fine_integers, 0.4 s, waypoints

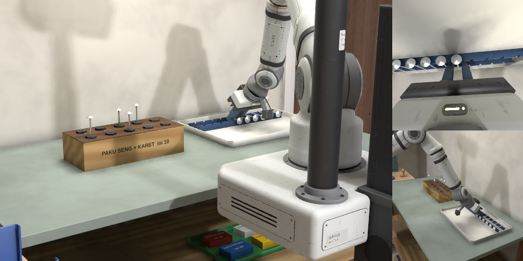R 695 -280 26, 70 -1 -71, 2 100 0, 18. Base. Camera -813 948 506, 78 -56 -26, -58 -81 0
69509,-28044,2590,233,23618,-35,1800,0,0,0

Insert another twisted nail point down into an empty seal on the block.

69479,-28039,2567,232,23616,-35,0,16,0,0
